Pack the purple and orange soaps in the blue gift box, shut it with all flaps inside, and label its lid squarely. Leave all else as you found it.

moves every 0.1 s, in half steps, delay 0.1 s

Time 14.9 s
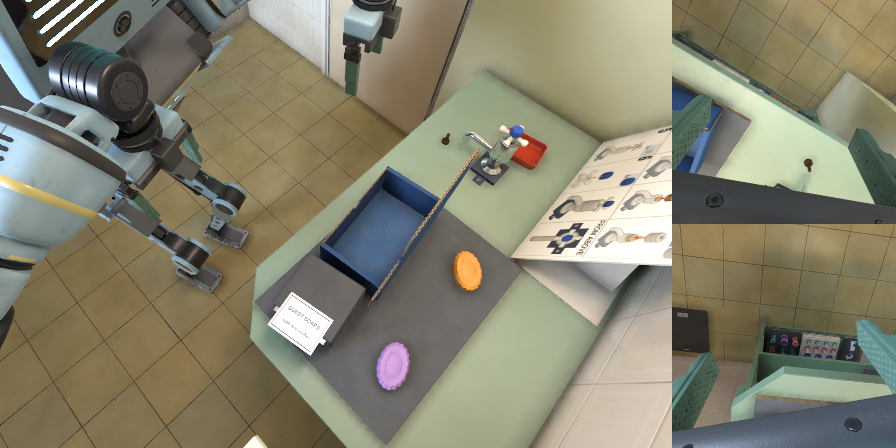C564 R436627328500600500542500591110e403592262 L516613384500600500542500591110e489588450

hold
R500496500e511510500 L500494500e506506498
R498484501e529522501 L498482501e515514494
R500470500e538522503 L498468501e516506491
R500456500e538512507 L500456500e505480491
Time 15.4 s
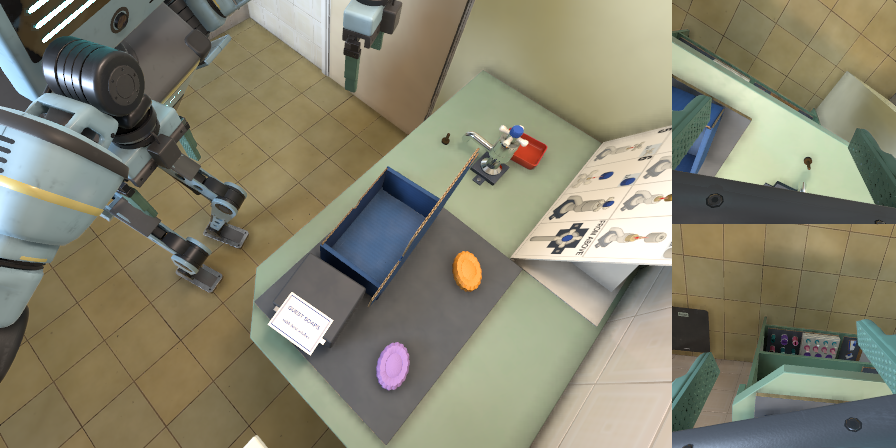C564 R436624328500600500542500591110e406594262 L516610384500600499542500591110e490589449

R498448501e536502513 L498446501499500498500e495458493
R498446501e528494514 L497446499e491452495
R500454500e516482511 L500454500e491456495
R502460499e502472506 L502462499e493460494
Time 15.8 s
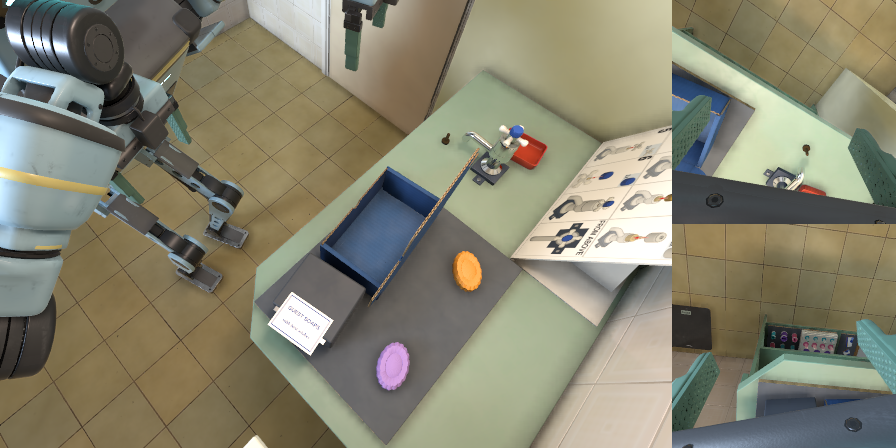C564 R436613329500600500542500591110e413595264 L516598384501600499542501591110e490582447

R500466500e497468503 L500464500e495464498
R500462500499500498500e494464502 L500462500e495462498
R500462500e494460502 L500460500e494460496
R500462500500500500500e492460501 L500462500e494460496
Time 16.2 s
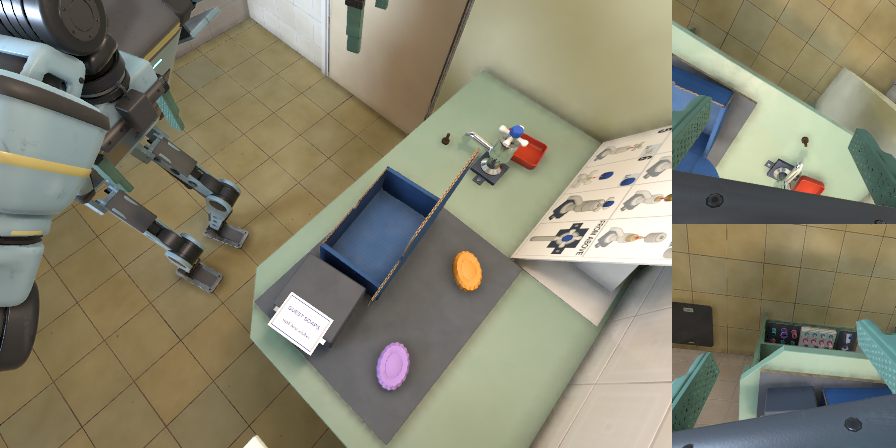C564 R436605328501600500542500591110e413588265 L516590384501600499542501591110e488574447

R502466499e494464501 L502466499e495464498
R502470499e494468501 L502474499e497466499
R502482499e495476498 L502484499501500502500e498472501
R500494500501500502500 L502498499
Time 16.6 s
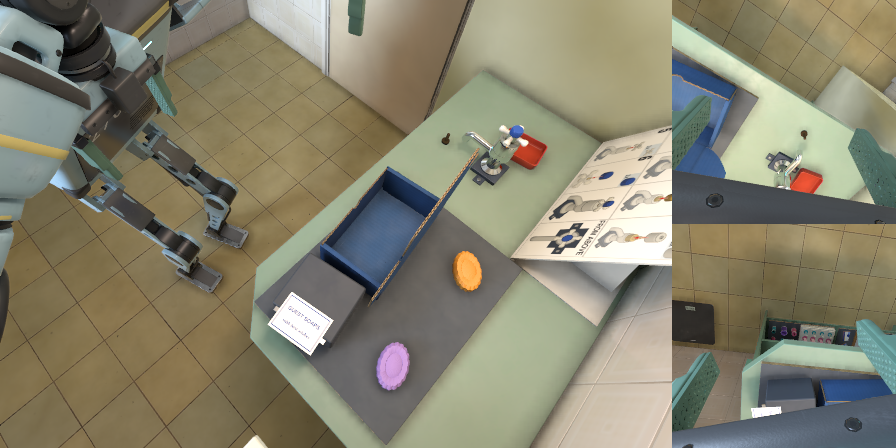C564 R436598328500600500542500591110e412580265 L516583384501600499542500591110e487566446

L502502499
hold
R500498500
hold
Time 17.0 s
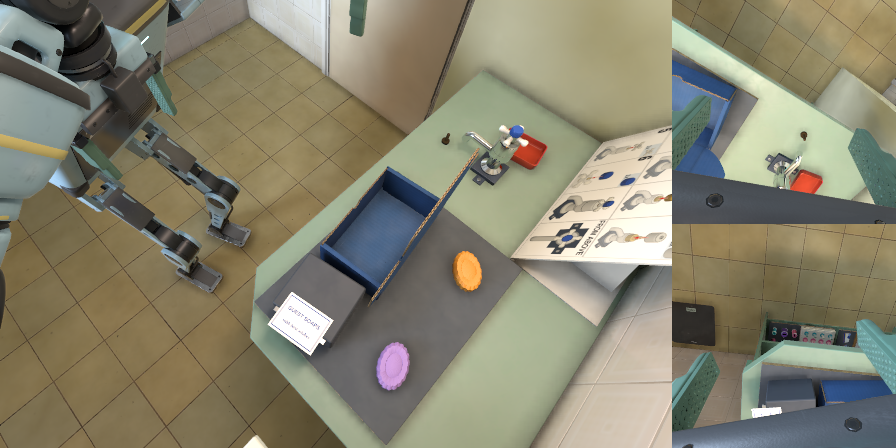C564 R436598328499600500542500591110e412579265 L516584384500600499542501591110e487564446

B501501499
B506504495
B513510489
B522516481
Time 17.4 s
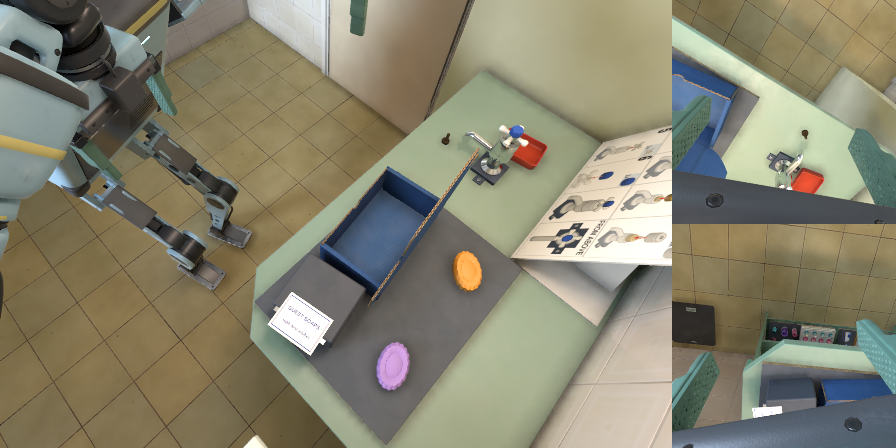C564 R437598328500600500543500591110e412579265 L517583383500600499543500590110e489564446

B530522475
B536526470
B541530466
B544532462
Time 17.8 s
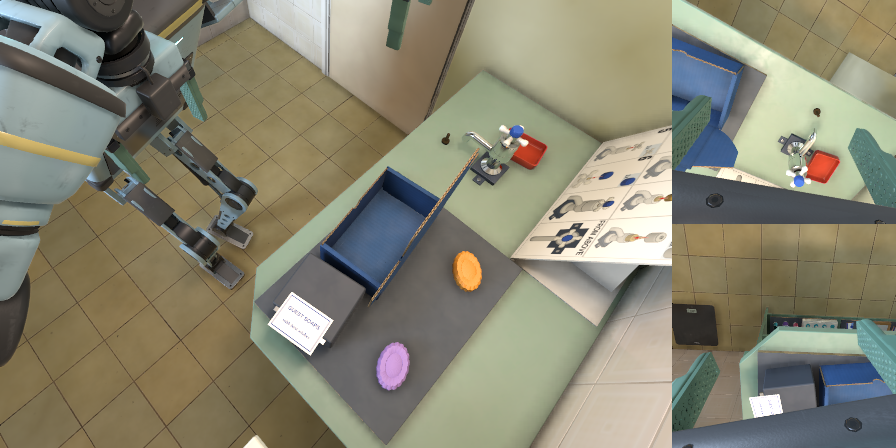C564 R448598326500600500549500587110e417579265 L533583375500600499550501587110e506564440

B547533461
B547534460
B547534461
B544532463
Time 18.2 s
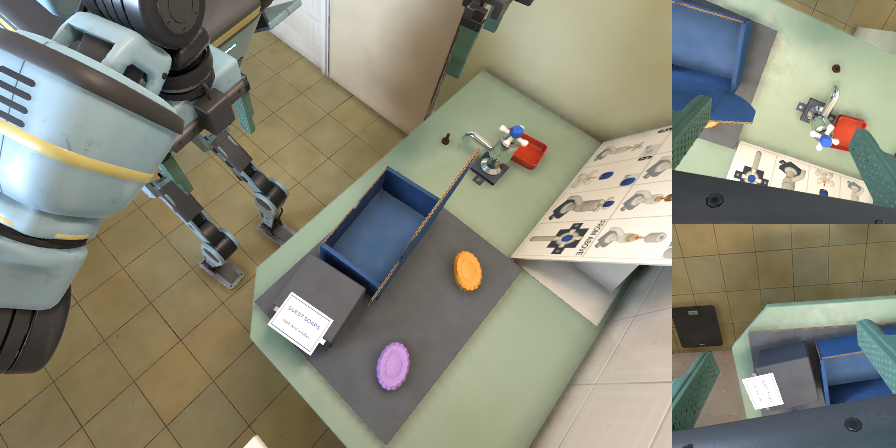C564 R465598322499600500559500580110e426579265 L555584360500600500560501580110e535564428

B541529465
B536525469
B530521475
B522517481
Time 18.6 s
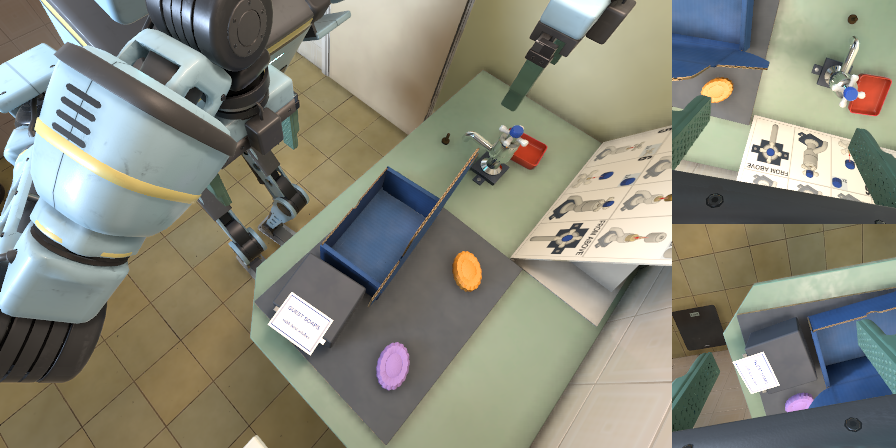C564 R478598316499600500567500574110e434579264 L571584346500600500567501574110e560564415

B514511487
B507505494
hold
hold
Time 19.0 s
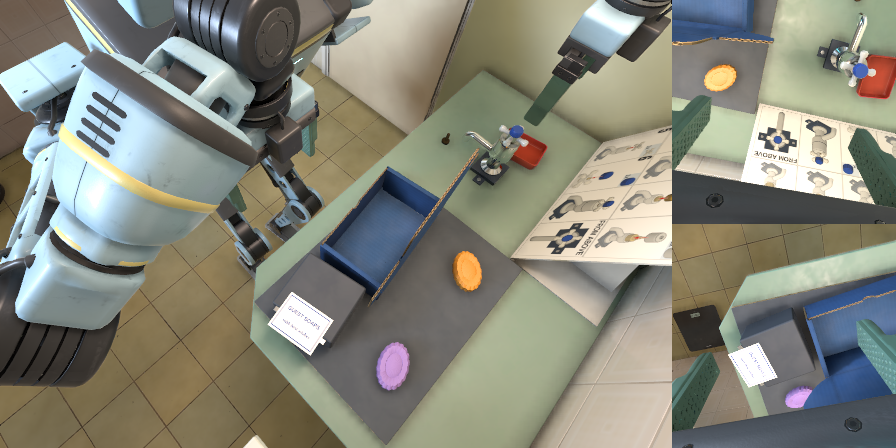C564 R482598314499600500570500572110e438579263 L576584341499600500570501572110e569564409

hold
hold
hold
hold
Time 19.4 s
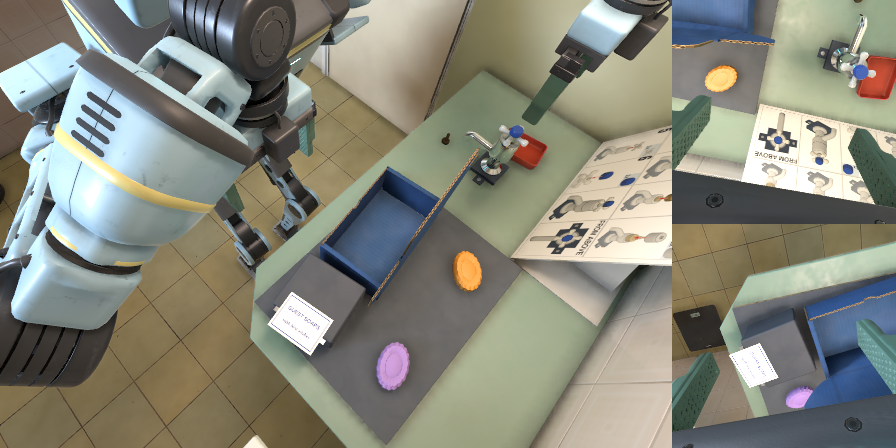C564 R482598315499600500569500572110e437579263 L576583341500600499570501572110e569564409

hold
E500501
E502514
E504539
E507566
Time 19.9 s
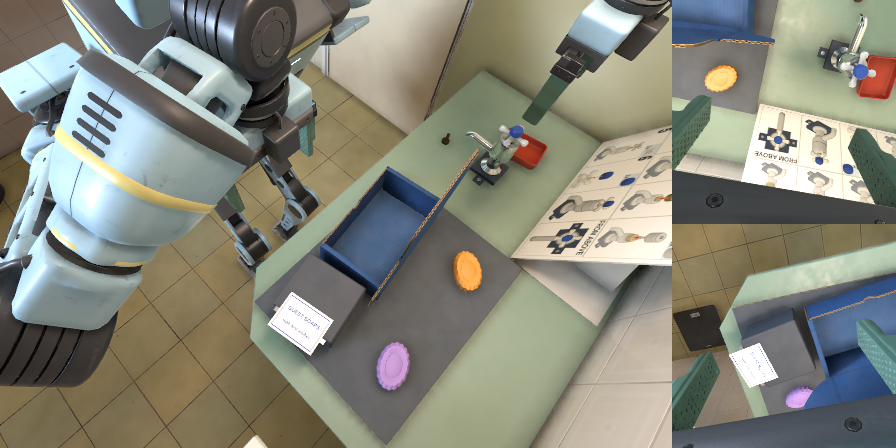C564 R482598315499600500569500572110e438579263 L576583341500600499570501572110e569564409

E508579
E508569
hold
hold
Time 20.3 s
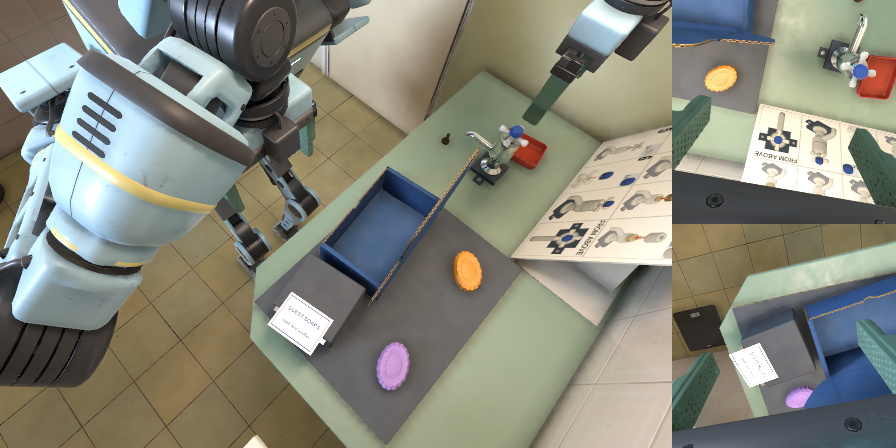C564 R482598314499600500569500572110e438579263 L576583341500600499570501572110e569564409

hold
hold
hold
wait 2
R526506462507514496475e469496492
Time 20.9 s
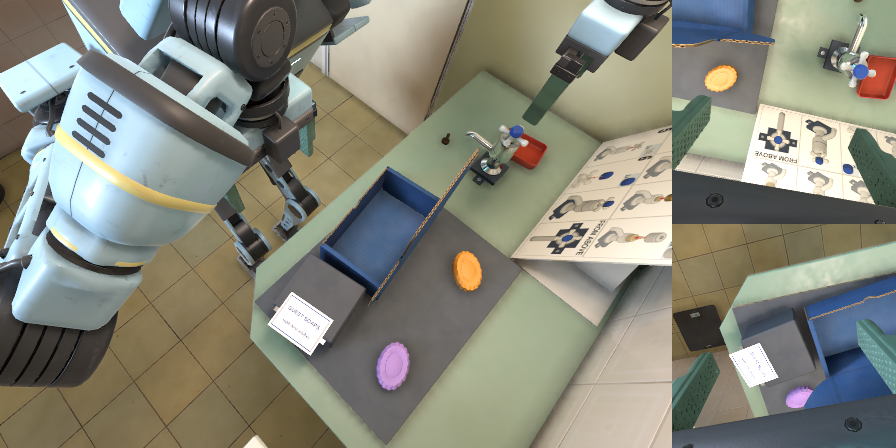C564 R482598314499600500569500572110e438579263 L576583341500600499570501572110e569564409

R549512424513528494500e440490485
R556518405513532491500e438484489
R557522404510532494500e454484495
R556526405506532495500e479496497
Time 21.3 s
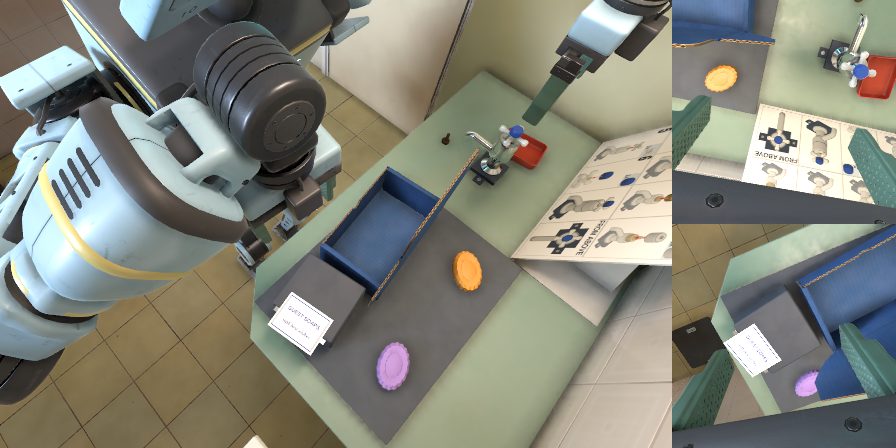C564 R492601299504600508581492558085e429577261 L576583341500600500570501572110e569564409

R553532405503530497500e498516494
R550538405502528499500e509520495
R547544404498526501500
R547548407495526504500
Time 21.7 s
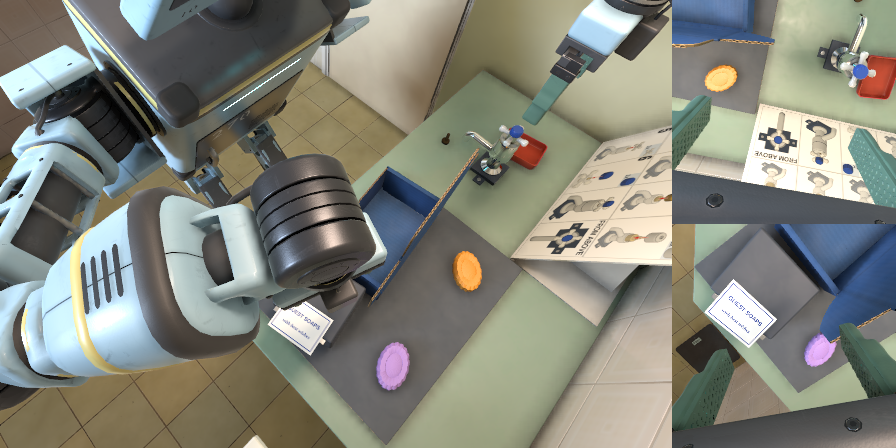C564 R503608279507599510592489538085e427579260 L576583341500600499570501572110e569564409

R547556413492528506500
R549566424491532508500
R553576439492538506500
R557586462492546506500
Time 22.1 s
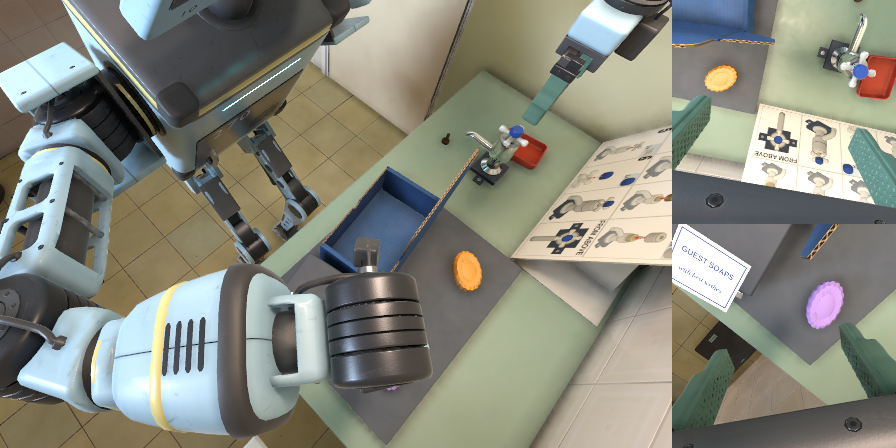C564 R513620262504600504598496518085e435583261 L576583341500600500570501572110e569564409

R557594483494552505500
R555596509495554504500
R549588524497550503500
R531556521498532501500
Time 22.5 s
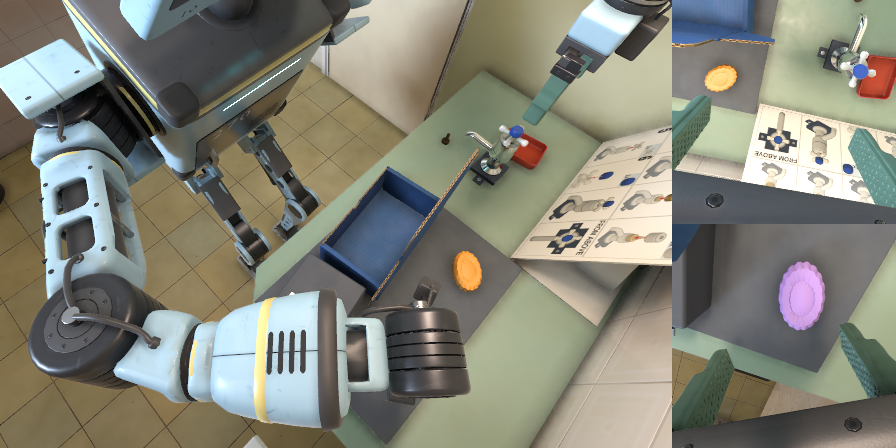C564 R524640260500600500598500480085e446591264 L576583341500600500570501572110e569564409

R512520508
R500500500500502500500
hold
R503504500500502500500
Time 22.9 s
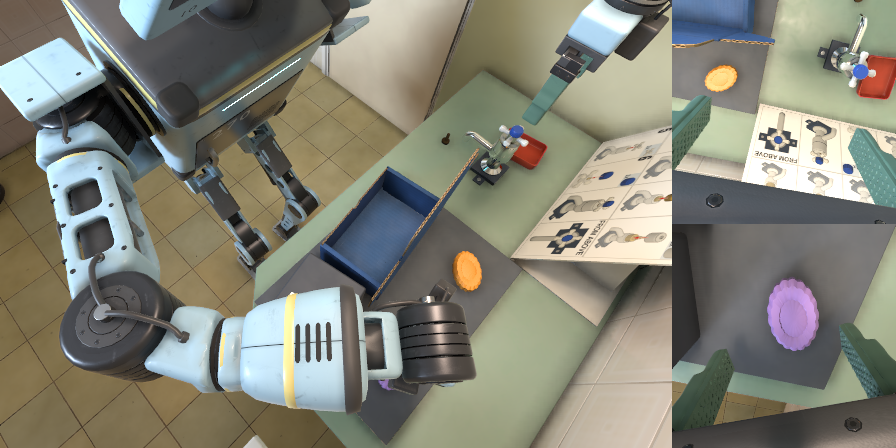C564 R527644261500600500596500470085e450594265 L576583341500600499570501572110e569564409

R510528499500508500500
R514552498498514501500e516516507
R512562498498512501500
R506556498499506498500
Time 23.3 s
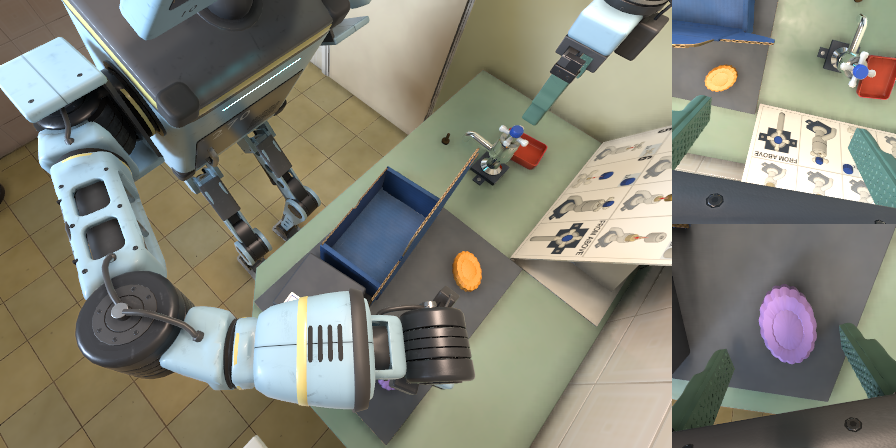C564 R529652261499600499593501464085e452596266 L576583341500600500570501572110e569564409

R502548499
R500534500
R500518500
R500506500
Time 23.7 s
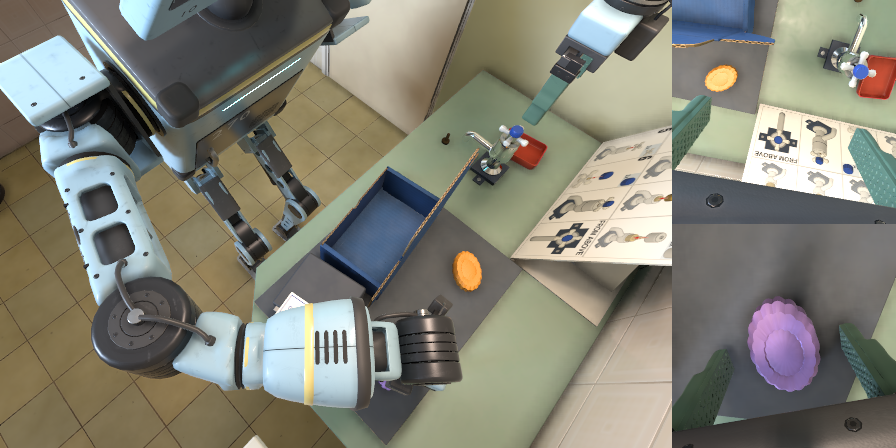C564 R529661261500600499593500463085e453601266 L576583341500600499570501572110e569564409

hold
hold
R500506500500500500460
R500512500500500500460
R500512500500500500466
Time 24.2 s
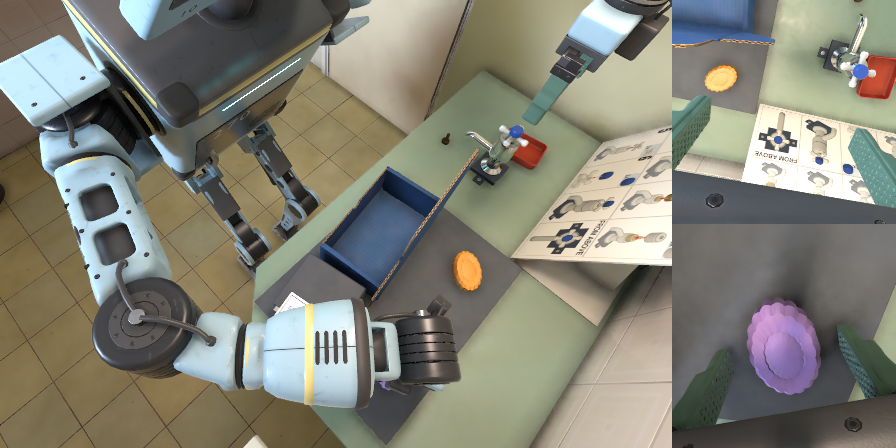C564 R529662261500600499593500463075e453601266 L576583341500600499570501572110e569564409

R500496500
R500452500
R496406498501496502500
R476390494501486502500
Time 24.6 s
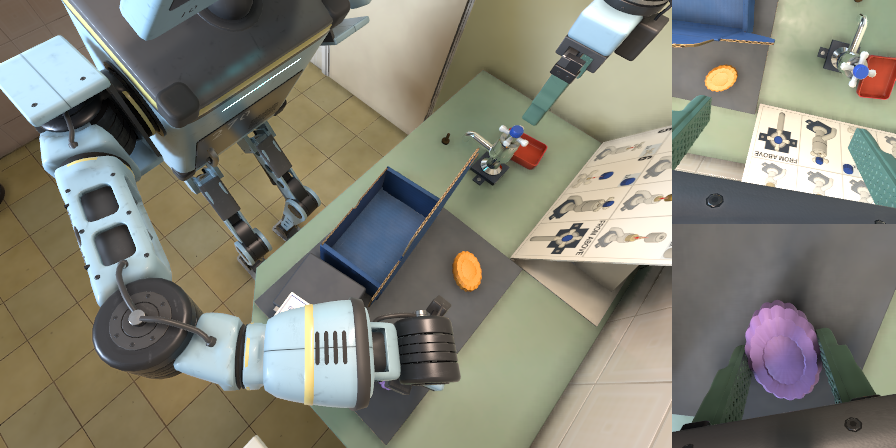C564 R529659261500600499593500463051e452600266 L576584341500600500570501572110e569564409

R453400485501476502500
R424426478501462504500
R405448481502450506500
R405458512504450502500
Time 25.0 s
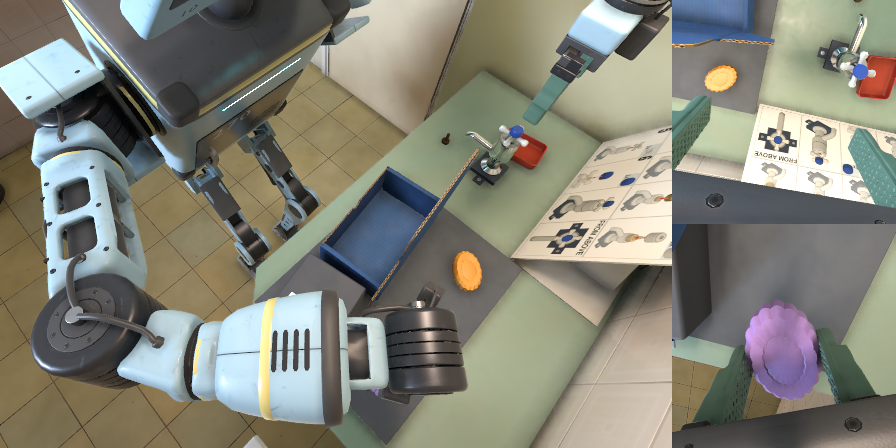C564 R520638258498600499598501480051e444591263 L576583341500600499570501572110e569564409

R418458549503458495500e412484477
R437458580502470490500e425484485
R455462599504478489500e447486493
R477476609505478490500e482488500
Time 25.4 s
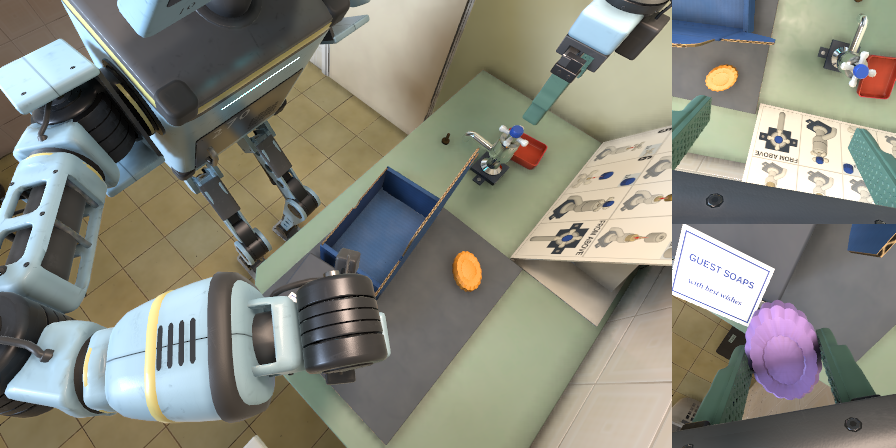C564 R502629267502600501599498511051e426587258 L576583341500600499570501572110e569563409

R498486615503476495500
R519502615500470497500
R535520612500466500500
R548530603497464503500
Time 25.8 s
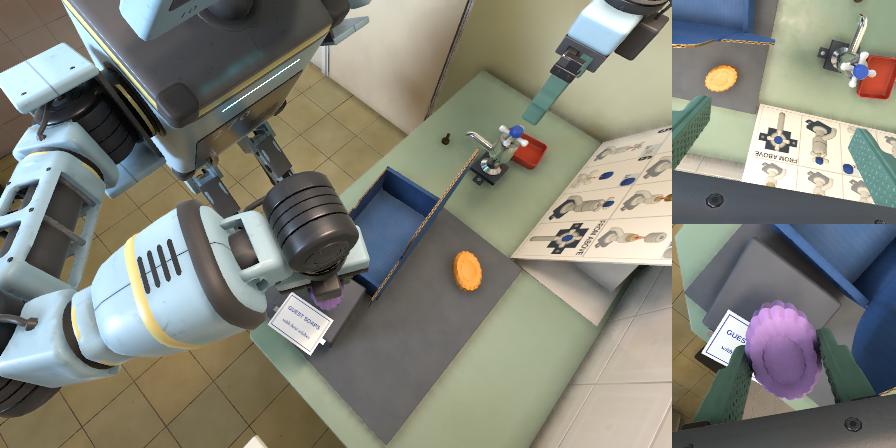C564 R500626290506600503595493529051e427585259 L576583341500600500570501572110e569564409

R556536597495462504500e601502535
R561542590495462507500e604500545
R559542578495464507500
R537526547495478504500
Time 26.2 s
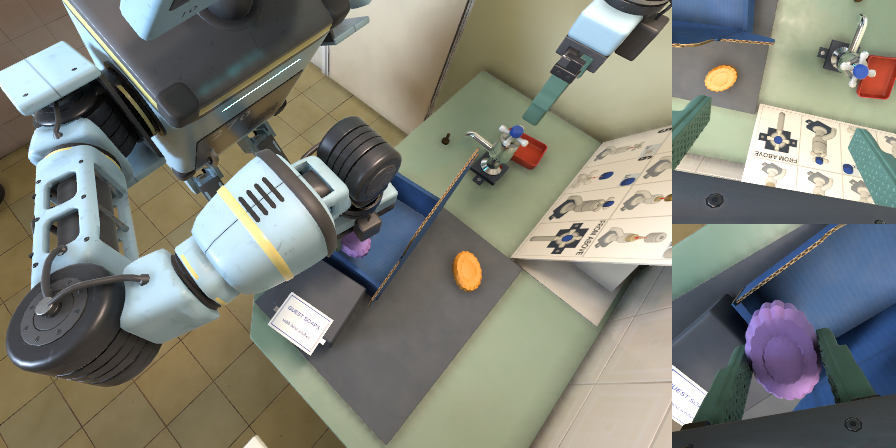C564 R511634311502600501584498555051e448585266 L576583341500600500570501572110e569564409

R513510518
R500500500502500499500
hold
hold
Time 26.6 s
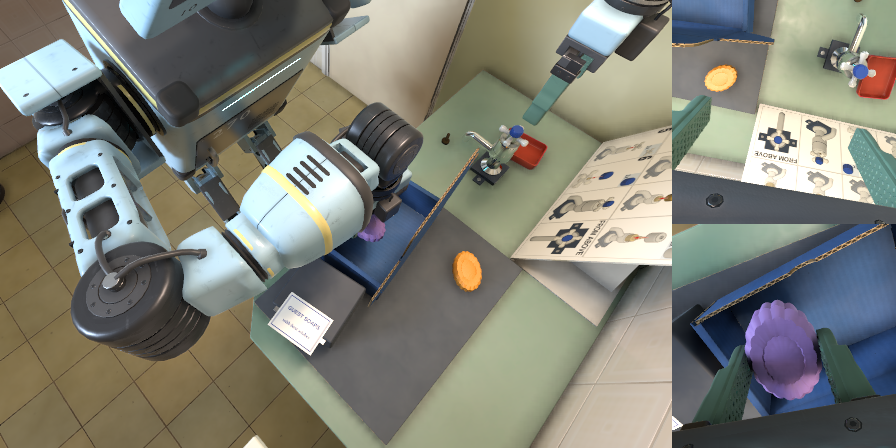C564 R516638317500600499578500563051e456587270 L576583341500600500570501572110e569564409

R515532490
R527568479
R520590483
R506590492
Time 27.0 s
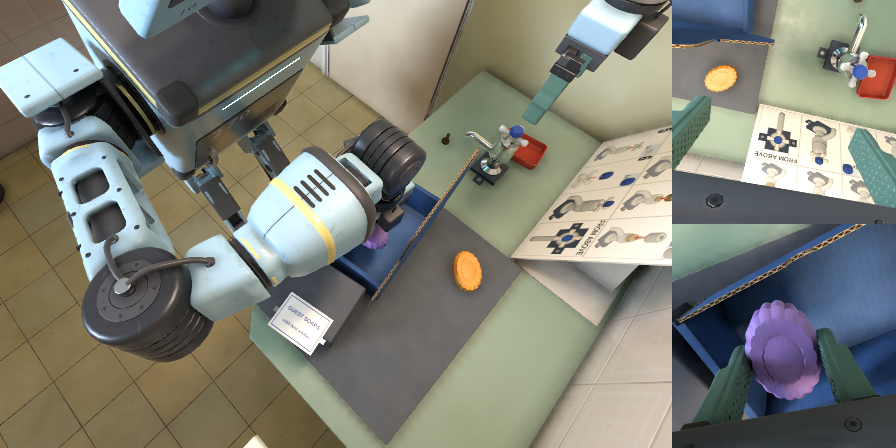C564 R519645315500600500578500563051e457591270 L576583341500600499570501572110e569564409

R499574498
R500550500
R500524500
hold
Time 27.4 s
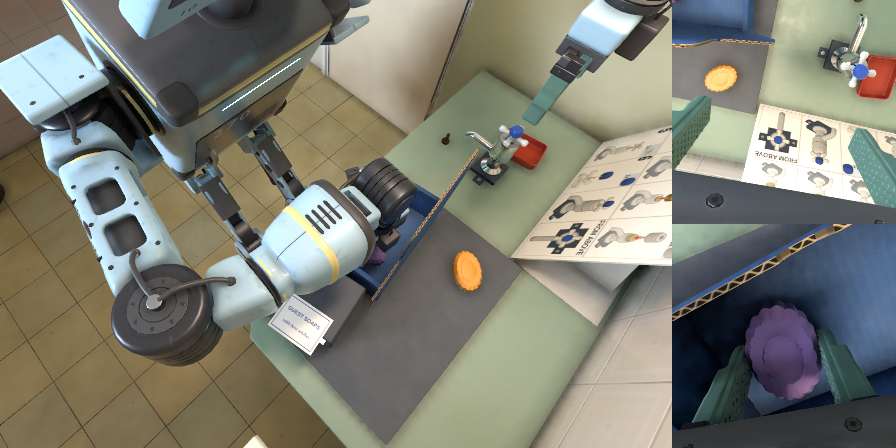C564 R520660314500600500578500563051e458600269 L576583341500600499570501572110e569564409

hold
hold
hold
R500500500500500500511
hold
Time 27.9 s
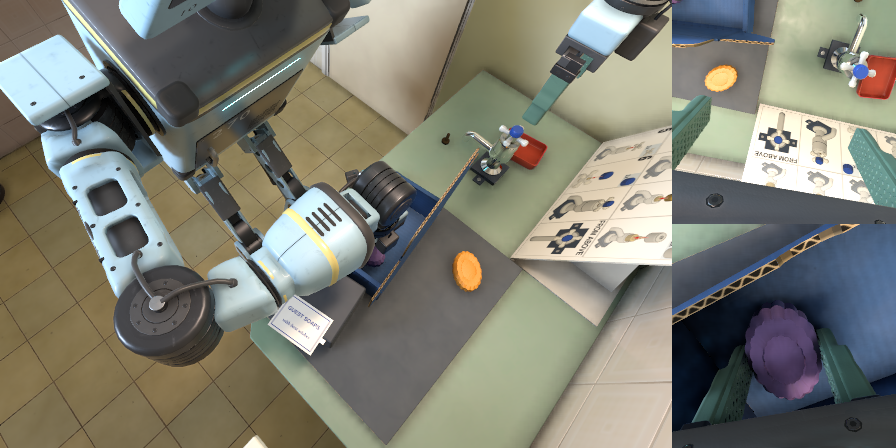C564 R520661314500600500578500563051e458600269 L576583341500600499570501572110e569564409

hold
hold
R500492500
R494456505
R488418510e496450501
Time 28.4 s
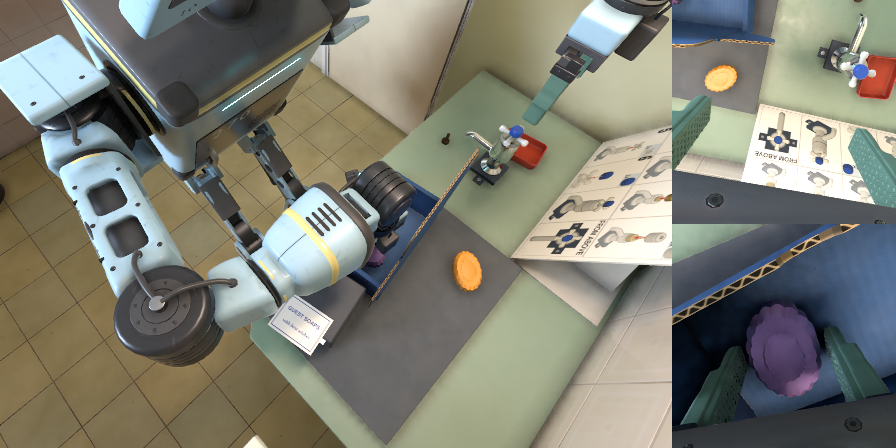C564 R520661314500600500578500563062e458600269 L576583341500600500570501572110e569564409

R483398514e491436502
R483402514e493446504
R491438508
hold
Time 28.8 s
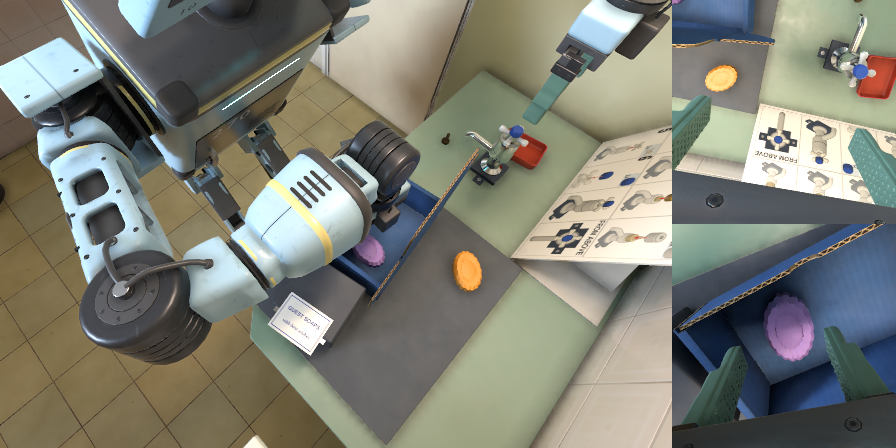C564 R517641317501600500578500562062e456589269 L576583341500600499570501572110e569563409

hold
hold
R498500501 B500500499
B500502490
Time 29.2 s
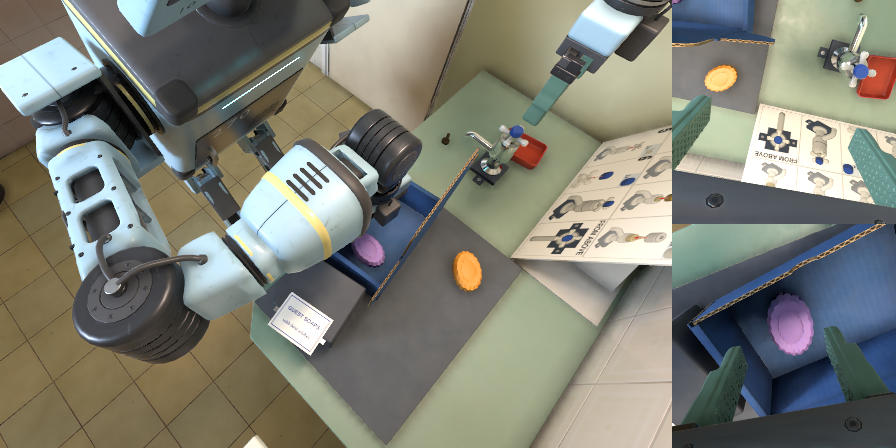C564 R516639317500600500578500562062e456588270 L576584341500600500570501572110e569564409

B500505473
B500508455
B500511444
B500511442
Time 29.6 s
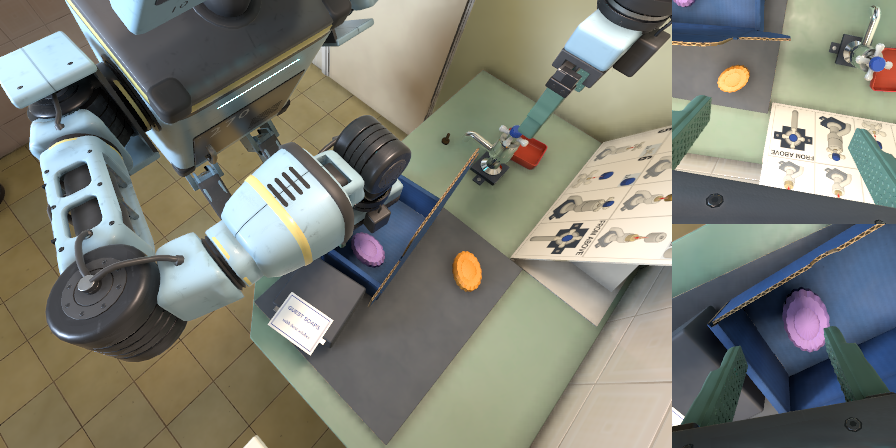C564 R512639313500600500582500557062e448588270 L573583332500600499575501567110e571564401

R501500501 B499510448
B499507461
B500504480
hold
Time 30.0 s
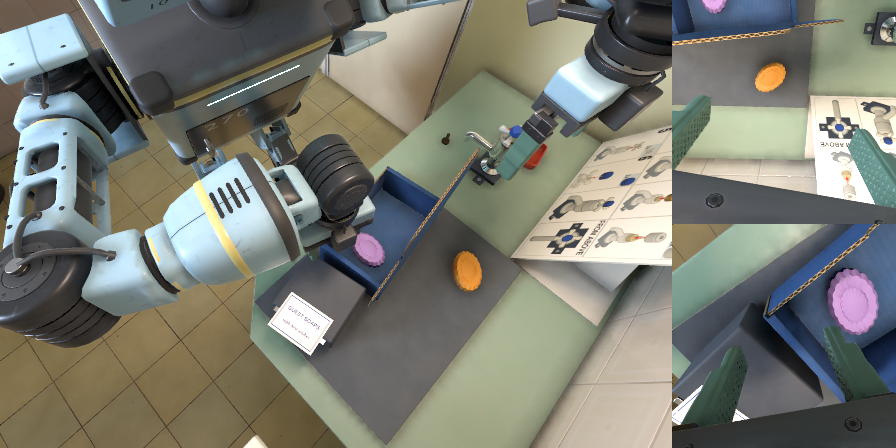C564 R501639307500600500590500543062e431588274 L564583316500600500584501554110e573564384

hold
hold
hold
hold
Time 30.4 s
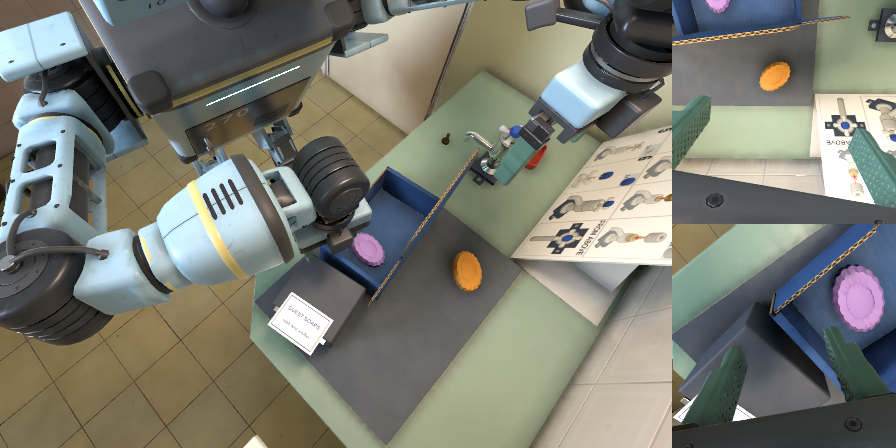C564 R501639306500600500590500543062e431588274 L564583315500600500584501554110e574564383

hold
R498458472495498496500 L499548487511516508475e496508485
R497414443489494495500 L499594474521534515500e492518467
R504396431491484491500 L499616467524540518500e488530452
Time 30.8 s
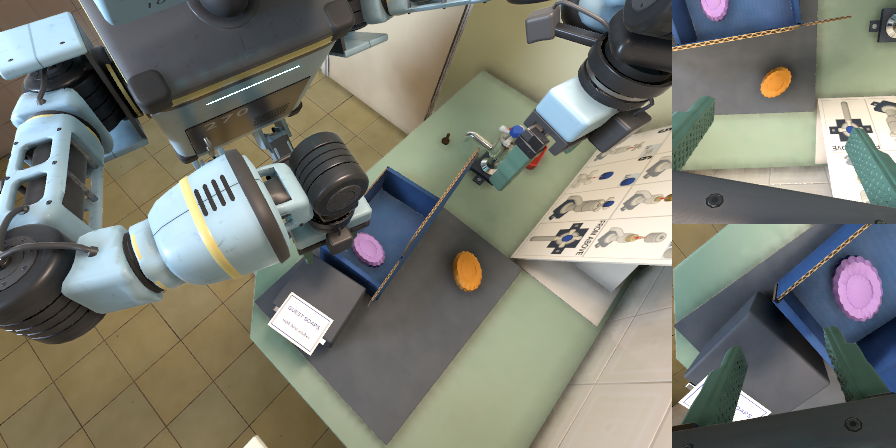C564 R500633302502600497590500544062e430586274 L564590314496600505588501547097e573564382

R514404436497470490500 L502612470522540514500e483532448
R530422452503456490500 L508614471520540510500e483546445
R538444471507448490500 L513610472516540505500e483554445
R529474487506464495500 L520614475512542497500e487558453
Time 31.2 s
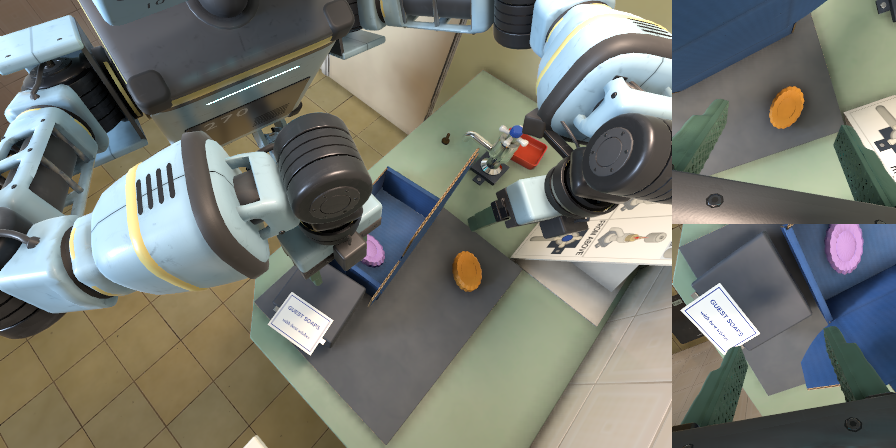C564 R505614291510599498576494565062e426579275 L565614307491597524598505519085e570572372

R511494495501486498500 L524606478507540490500e490550466
R500500500 L514566488503524492500e494528481
L505520496500508497500
hold
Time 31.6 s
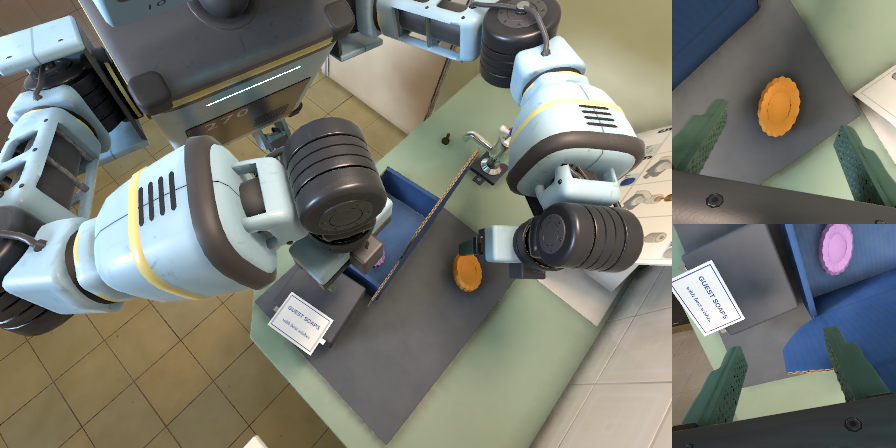C564 R507612289511599501568492573062e428579276 L569632303501595530600500497085e568582364

L500498500500500500500
hold
hold
L499532502
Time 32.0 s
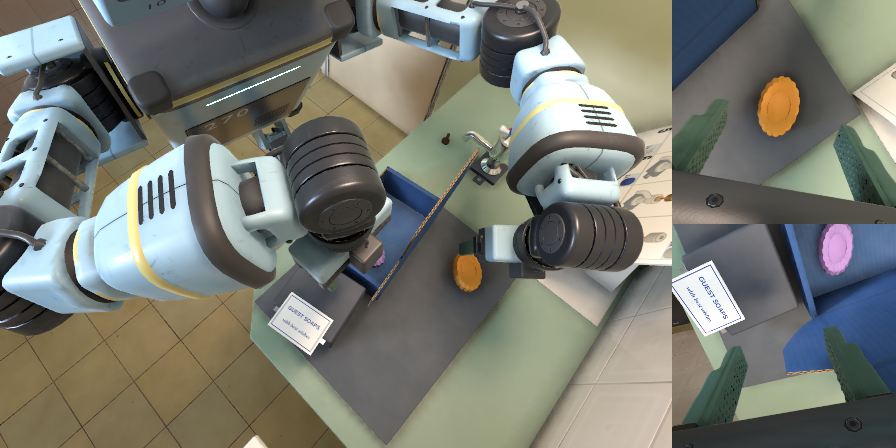C564 R507612289511599501568492573062e428579276 L569632303501596530600500496085e568582364

L500564503
L502578501
L500576500
L499574502e506532499
